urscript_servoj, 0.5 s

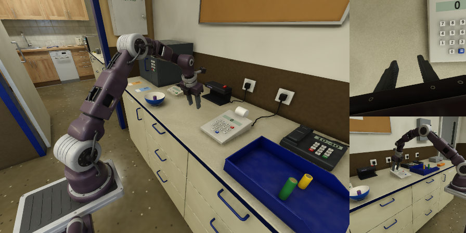R joints -26 43 -8 72 6 45 8, 659 159 136, 35 10 -93, 18 -98 -4, 44. Camera 160 -386 509, 48 71 -53, 83 -56 0
servoj([-0.4551, 0.7468, -0.1464, 1.2548, 0.1001, 0.7783, 0.1329])
rq_move(153)

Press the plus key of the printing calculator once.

servoj([-0.1954, 0.8848, -0.1184, 0.9374, 0.0698, 1.0756, 0.0907])
